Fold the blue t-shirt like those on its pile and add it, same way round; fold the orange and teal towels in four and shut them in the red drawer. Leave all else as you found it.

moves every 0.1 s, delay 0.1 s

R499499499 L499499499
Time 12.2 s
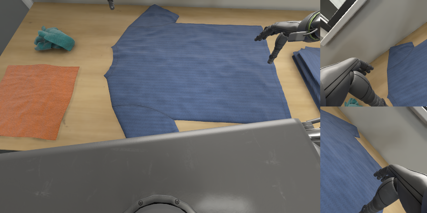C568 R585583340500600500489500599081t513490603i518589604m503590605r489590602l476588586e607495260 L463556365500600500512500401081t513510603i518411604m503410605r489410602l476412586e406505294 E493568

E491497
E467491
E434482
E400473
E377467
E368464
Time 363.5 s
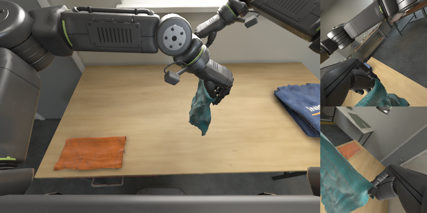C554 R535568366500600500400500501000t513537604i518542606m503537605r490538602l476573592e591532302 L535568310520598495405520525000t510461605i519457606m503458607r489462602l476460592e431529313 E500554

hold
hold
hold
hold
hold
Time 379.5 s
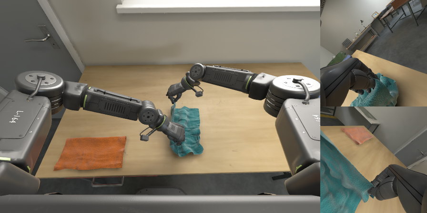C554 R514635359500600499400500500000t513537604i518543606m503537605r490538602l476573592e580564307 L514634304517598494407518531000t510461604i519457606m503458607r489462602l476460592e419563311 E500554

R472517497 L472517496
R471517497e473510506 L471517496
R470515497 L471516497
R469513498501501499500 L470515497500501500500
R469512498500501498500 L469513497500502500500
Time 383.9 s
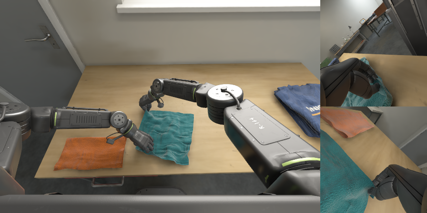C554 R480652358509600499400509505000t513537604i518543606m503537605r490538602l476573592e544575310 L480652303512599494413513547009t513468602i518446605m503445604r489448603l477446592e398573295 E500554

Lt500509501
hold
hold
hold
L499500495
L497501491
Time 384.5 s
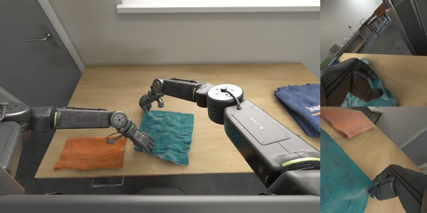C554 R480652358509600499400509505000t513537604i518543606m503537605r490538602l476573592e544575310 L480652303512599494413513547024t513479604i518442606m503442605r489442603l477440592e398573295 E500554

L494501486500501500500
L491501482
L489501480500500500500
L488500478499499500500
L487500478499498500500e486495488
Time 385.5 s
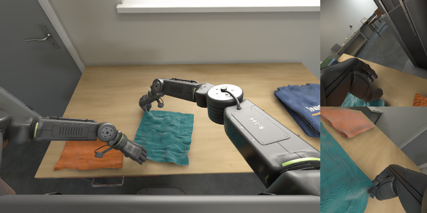C554 R480652358509600499400509505000t513537604i518543606m503537605r490538602l476573592e544575310 L472651291512599494411514543024t513479604i518442606m503442605r489442603l477440592e389570287 E500554

L498477495500493502500
L500475497500493501500
L500478497500495501500
L501483498500496501500
L501489498
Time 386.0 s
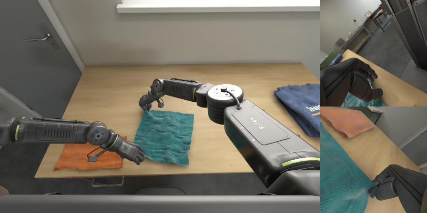C554 R480652358509600499400509505000t513537604i518543606m503537605r490538602l476573592e544575310 L470643289511599496407511534024t513479604i518442606m503442605r489442603l477440592e384564284 E500554

L501494499
hold
hold
hold
Rt504528483i497482491m501494495r499502500l500499500
Rt502511494i499495497m500507500r499507500l500498500
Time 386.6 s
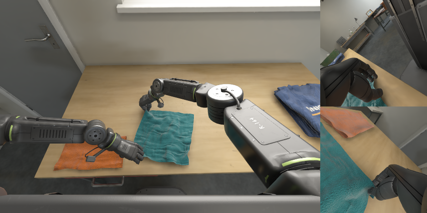C554 R480652358509600499400509505000t513537604i518543606m503537605r490538602l476573592e544575310 L470640289510599496406511532024t513479604i518442606m503442605r489442603l477440592e383562283 E500554

Rt500489500i500512500m500516500r499519501l500492500
Rt499480501i500515500m499524502r500520500l501492499
Rt499476502i498516499m500520501r500515500l500493499
Rt499485501i499510499r500507500
Rt500495500i499504500m500502499r501503500l500499500
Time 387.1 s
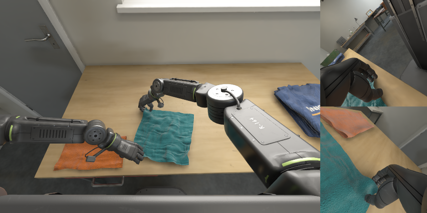C554 R480652358509600499400509505028t512519604i518559605m503560606r489559602l477564592e544575310 L470640289510599496406511532024t513479604i518442606m503442605r489442603l477440592e383562283 E500554

Rt500501500
hold
Rt500501500
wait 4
R499492503501500501500 L500496499501497501500
R497484506501501502500e497491503 L498491499501493501500
R496473508501502503500 L496484498501487501500
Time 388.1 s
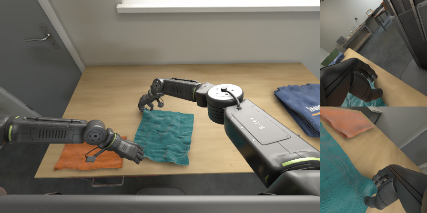C554 R480651359508600499400508505030t512518604i517561606m503561605r490561602l477563592e544575310 L470640289510599497405510531024t513479604i518442606m503442605r489442603l477440592e383562283 E500554

R497466507501504504500 L495480498501483501500
R500464505501508504500 L495480499501480501500
R503469501500510503500 L496483500500479501500
R504479499500509502500 L498489501500484501500
hold
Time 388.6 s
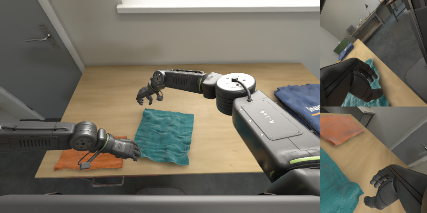C554 R479640361504600500401504513030t512518604i517561606m503561605r490561602l477563592e549567313 L468633289509600500401509507024t513479604i518442606m503442605r489442603l477440592e378559276 E500554

R502495499500502501500
hold
L501499499
hold
R506496498500504500500t500494500i500505500m500505500r500506500l500505500 L500498500500497500500t500505500i500495500m500495500r500495500l500495500
R514492496501510501500t500489500i500511500m500511500r500511500l500511500e518482503 L498496503500490501500t500511500i500489500m500489500r500490500l501491500
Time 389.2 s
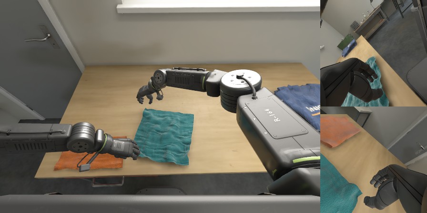C554 R479638361503600500401503516030t512518604i517561606m503561605r490561602l477563592e552565314 L467632289508600500400508502024t513479604i518442606m503442605r489442603l477440592e377559274 E500554

R526487493501516501500t500487500i500513500m500513500r500512500l501510500 L497494507500484501500t500516500i500484500m500485500r501488500l501487500
R535484490501520501500r500509500 L496493510500480501500m500488500r500488500l501490500
R543484487500521501500 L496493513500479501500
R547485486500521501500l500501500 L495493515500479501500
R549486484499521502500l500502500e534457493 L495493517500479501500l499498500
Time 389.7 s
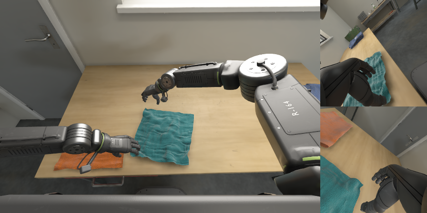C554 R489634359503600501407502536057t512505604i517574606m503574605r490575602l478574592e562553315 L466631293507600501402507482056t513495604i518426606m503426605r489426603l477426592e375559270 E500554

R549487482499520502500e540472489 L495494518500479501500
R546489479499521502500l500501500e553497483 L495495519500479501500
R543491478499521501500e559513478 L496496520500479501500l500499500
R537493478500522501500e553521477 L497497519500479501500e501503502
R530495480501522501500e542520478 L498498518500480501500
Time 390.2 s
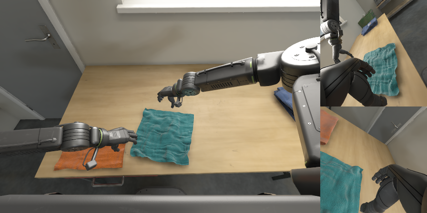C554 R507629352501600500420501560058t512504604i517575606m503575605r490575602l477576591e581543309 L463629300505600502411506455058t513496604i518425606m503426605r489425603l477425592e374560267 E500554

R523497480501523501500 L499499517500481501500
R519499480501523500500 L501500517500482501500
R517500479501523500500 L504500517500482501500
R517501478501522500500 L506501517500483501500
R516502477500522500500 L509501518500483501500
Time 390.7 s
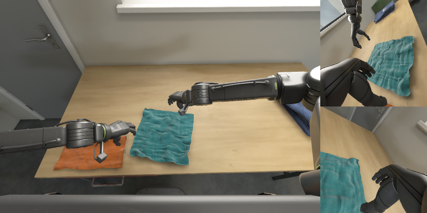C554 R517628344500600501443500582058t512504604i517575606m503575605r490575602l477576591e594551301 L463628308503600503426504433058t513496604i518425606m503426605r489425603l477423591e375563270 E500554

R515502476500522500500 L511502519500483500500
R515503474500522500500 L512503519500483500500
R514503473501522500500 L513504520500483500500
R513504472501522500500e503510495 L515505520500483501500e522516526
R512505471501522500500e500507499 L517505521500483501500
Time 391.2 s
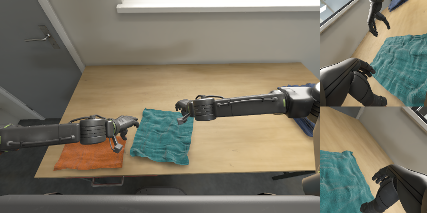C554 R523629335500600501470499596058t512504604i517575606m503575605r490575602l477576591e599558297 L467629316502600503444503417058t513496604i518425606m503426605r489425603l477423591e381569277 E500554

R511506470500522500500 L518505522500483501500
R510507469500522500500e494511502 L519506522500483501500
R505508469500520501500e485499512 L517505520500485501500
R503507473500516501500e474477524 L515505517500487500500
R504505481500512500500e471466527 L511503512500491500500
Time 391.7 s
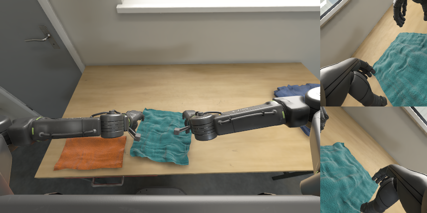C554 R527632323500600502501498600058t512504604i517575606m503575605r490575602l477576591e598561297 L474632325500600502464502407058t513496604i518425606m503426605r489425603l477423591e391576287 E500554

R505502490e478469520
R504500496
hold
hold
hold
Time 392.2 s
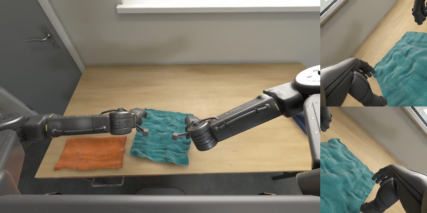C554 R528633319500600502511498599058t512504604i517575606m503575605r490575602l477576591e591553304 L476633328500600502472502404058t513496604i518425606m503426605r489425603l477423591e396579290 E500554

R500504502 L501505500500499500500
R500510504500499499500 L501511500500497500500
R500519506 L503519501500496500500
R500525508500498500500 L504526502500494500500
R500530507500498500500 L504531501500493500500
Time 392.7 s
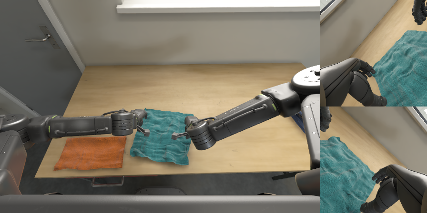C554 R528636320500600502510498599058t512504604i517575606m503575605r490575602l477576591e590554304 L477636328500600502474502403058t513496604i518425606m503426605r489425603l477423591e397580290 E500554

R500531506500498500500e492517502 L504532501500493500500
R500532503500498500500e490518502 L502533500500495500500
R499532501e490518502 L502532499
R500528500 L501528499
R500522499 L501522499
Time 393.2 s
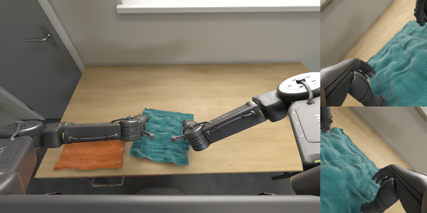C554 R528648322500600501508499600058t512504604i517575606m503575605r490575602l477576591e587561305 L478649329500600501482501402058t513496604i518425606m503426605r489425603l477423591e401587289 E500554

R500513499 L500513499
hold
R500502499 L500502499
hold
L500500499
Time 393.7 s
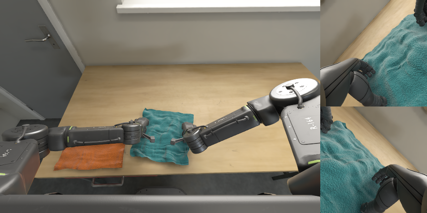C554 R528654322500600501508499600058t512504604i517575606m503575605r490575602l477576591e585565304 L478654329500600501482501402058t513496604i518425606m503426605r489425603l477423591e402590288 E500554

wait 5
R500500500 L500500499
R500501500 L500502499
R500502499 L500503499
L500504499
R500501499 L500504499
R500501499 L500504499
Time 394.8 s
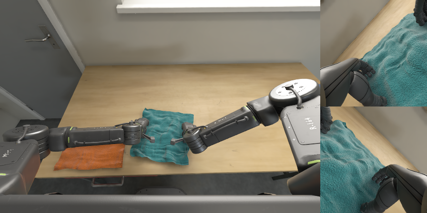C554 R528655322500600501508499600058t512504604i517575606m503575605r490575602l477576591e585565304 L478655329500600502482502402058t513496604i518425606m503426605r489425603l477423591e403590288 E500554

L500505499
R500502500
L500504499m501499500
R499502500 L500503499
R499502500 Lt500499501
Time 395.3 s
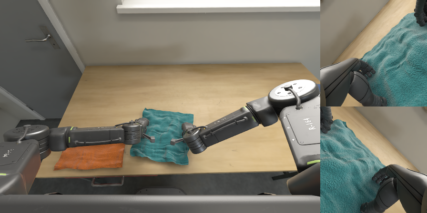C554 R528656323500600502508498600058t512504604i517575606m503575605r490575602l477576591e585566305 L478656329500600501482501402058t512497604i518425606m503426605r489425603l477423591e403591288 E500554

hold
R500502499
Rt501501500
Lt501496500i500501500m500501500r500504499l500504501
Rm501500500 Lt501489500i500505500m500503500r500505499l500505501
Rt502501501 Lt501482499i500508500m500505500
Lt501481499i500508500m500505500l500502500
Rt502501501 Lt501487499m500505500r500504500l500504500
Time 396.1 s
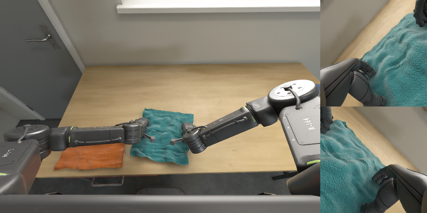C554 R528656323500600501508499600058t512504604i517575606m504575605r490575602l477576591e585566305 L478656329500600501482501402052t512493605i518429606m504428605r489430602l477428592e403591289 E500554

Lt501492499i500505499m500506500r500507500l500507500
Rt502500500i500501500r500499500 Li500505499m500506499r500509500l500508500
Rt501506500i500498500m500498500r500495500l500495500 Lt501498500m500505500l500506499
Rt501514500i500493500m500496500 Lt501499500r500505500l500504500
Rt502519499i500490500m500494500 Ll500503500
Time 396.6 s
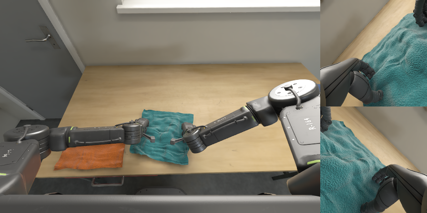C554 R528656323500600501508499600058t512504605i517575606m504574605r490574602l477575592e585566305 L478656329500600501482501402033t512482604i518437605m504436604r489438602l477437592e403591288 E500554

Rt502516499r500497500l500498500 Lm500501500r500503500
Rt501510499m500495500r500494500l500495500 Lt500501500
Ri500495499m500493500r500490500l500491500 Li500499500
Rt500501500r500491500l500491500 Lt500501501
Ri500497500r500493500
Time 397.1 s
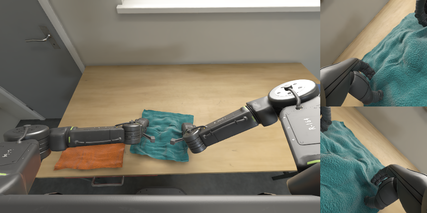C554 R528656323500600501508499600035t513519604i517565605m504566605r490565602l477566591e585566305 L478656329500600501482501402033t513483603i518438605m504437605r489442602l477440592e403591288 E500554

Rm499497500r500496500l500496500
Rt500499500r500497500 Ll500501500
Ri500499500l500498500
Rm500498500r500498500l500498500
hold
R500503499
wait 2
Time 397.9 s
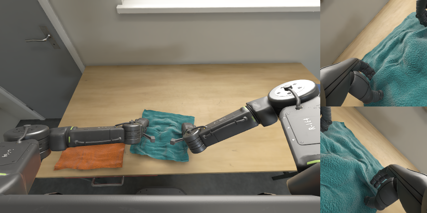C554 R528656323500600501508498600030t513518604i517561605m503560605r490556602l477558591e585566305 L478656329500600501482501402033t512483604i518437605m504438605r489442602l477441592e403591288 E500554

Rt500503500i500498500m500498500 Lt500497500i500502500m500502500
Rt501515497i500492498m500495499 Lt501486497i500508499m500505499
Rt503527491i500486496m500492497l500499500 L499503499t503473491i500515497m500508498
Rt504533486i500482495m500490497r500498500l500498500 Lt504466486i499518495m500510497r500502500l500502500
Ri500486496m500491498r500496500l500496500 Li499515496m500509498r500504500l500504500
Rt502516493i500488497m500493499r500496500l500496500 L500501498t502486494i499512497m500508499r500505500l500505500
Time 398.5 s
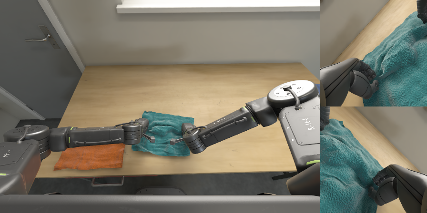C554 R528656323500600501508499600001t515538599i518551603m503552603r490554602l477556591e585566304 L478656329500600501482501402001t515460598i517448603m504446603r489444602l477442592e403591288 E500554

R501502498t502516492i499487496m501493499r500496500l500496500 L500502498t502486493i500513496m500507499r500505500l500505500
Rt502518491i499485495m501492498r500496500l500496500 L500503499t502484492i500515495m500507498r500505500l500505500
Rt502519489i499484494m501491497r500496500l500496500 L500504499t502483491i500516495m500508498r500504500l500504500
Rt502520489i499483494r500496500 Li500516494r500503500l501503500
Rm500491497l500497500 Lt502482490i500517494m500508497r500502500l501502500
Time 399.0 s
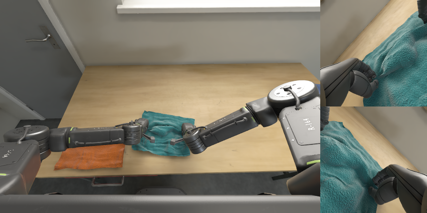C554 R528656323500600502508498600000t515539600i518551604m504550604r490549603l477550592e585566305 L478656330500600502482502402000t515460599i517449604m504450604r489451602l476449592e403591288 E500554

Lt502481489i499517493m500509496r500502500l500502500
Rt502521488i500482493m500491496r500498500l500498500 Lm500509497r500502500
R501504499t503522488i501481493 L501503498t502480489i499518493l500502500
Rm501491496l500499500 L499503499
R500503499t502522487r500499499l500499500 L499504499i501519493r500501500
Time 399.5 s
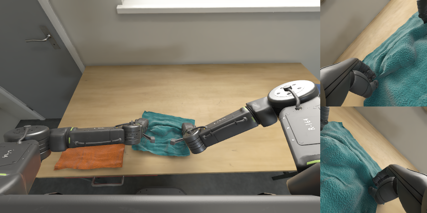C554 R528656323500600502508498600000t517538600i521550605m503549605r490546603l477547592e585566305 L478656330500600502482502402000t515460600i517449605m503451604r489454602l477452592e403591288 E500554

Rt499524486m500490495r500498499l500498500 L500504499t502479488m501509496r500502500l500501500
Rm500489495
Lt501477487m501510496l500501500
R500503499 Lr500501500l500502500
L500503498m500509496r500501500
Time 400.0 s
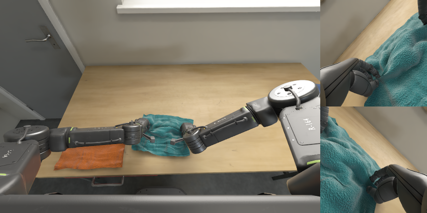C554 R528656323500600502508498600000t519538601i525549605m505549605r490544602l477545592e585566305 L478656330500600502482502402000t516460600i525453604m504453604r489455602l477454592e403591288 E500554

L500503498499500500500
L500504498t502477486i492516493r500501500
Lm501510496
hold
Lr500501500l500501500
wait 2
R500500499 L500501499
R500496500 L500497500
R500490501499500500500 L500491501
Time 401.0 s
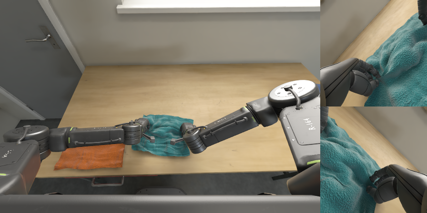C554 R528656323500600502508498600000t519538601i525549605m505549605r490544602l477545592e585566305 L478656330500600502482502402000t516460601i525453605m504453605r489458602l477456592e403591288 E500554

R500484502 L500485501499500500500
R500480502499500500500t498525486r500499500 L500480501498500500500i491516493m500510495
R500479501 L500479501r500501500
R500482502499500500500m499489495e502485502 L500482501499500501500
R500486501t498525485i491481492l500499500 L500486501t502478486l500501500
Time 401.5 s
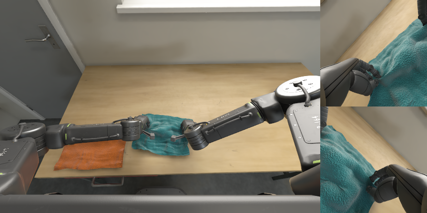C554 R528649324500600501508499600000t520538601i525550606m505548605r490543602l477545592e587562304 L478650330500600500482500402000t515458600i526453605m504453605r489458602l477456592e402589289 E500554

R500491501 L500491501i491516492
Rm501489495r500499500
Rt499526485i492480491m501489495 Li492518492m500511495
Rl500499500 Lt504479487i495520491
Ri494478490
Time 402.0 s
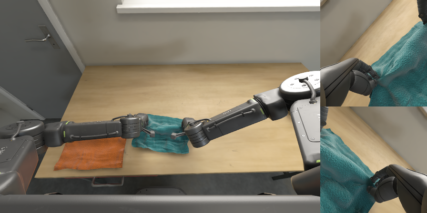C554 R528646324500600500508500600000t517539601i519552606m503546605r490542602l476544592e588559305 L478647330500600500482500402000t512457600i520451606m502453605r489458602l477457592e401587289 E500554

Rt501525485i500476490r500499500 Lt505478486i496521490r500501500l500501500
Lm503511495
hold
Rt500525484m501490495l501499500
Ri499475489r500499500
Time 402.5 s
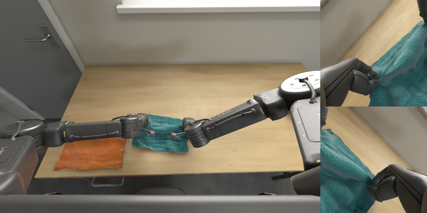C554 R528646324500600500508500600000t518540601i517552606m503545605r490541602l476543592e588559305 L478647330500600500482500402000t512457600i519451606m503453606r489459602l476458592e401587289 E500554

R500497499499500500500m502490495 L500497499
R499493500499499500500 L499493499499499500500
R499487502 L499486499
R498480504498498500500 L498479499498498500500
R497475505498498500500 L497474499498498500500e496487507
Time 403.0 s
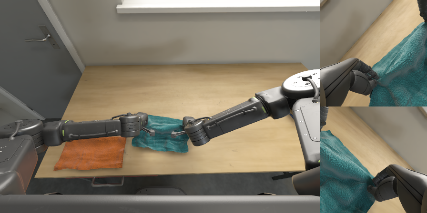C554 R527644325500600499507501600000t518540601i517552606m504545605r490540602l477542592e588558304 L478644330500600499483499402000t512457600i520451606m503453606r489459602l476458592e401587290 E500554

R497472505497497500500 L496471500497497500500
R497471505497497500500e503475500 L496471500497497500500e496483509
R497471506497497500500e503475500 L496470500497497500500e497478511
R496471506498497500500e502475499 L496471499498497501500e497474513
R496471506498497500500e502477499 L496471500498497501500e497471514
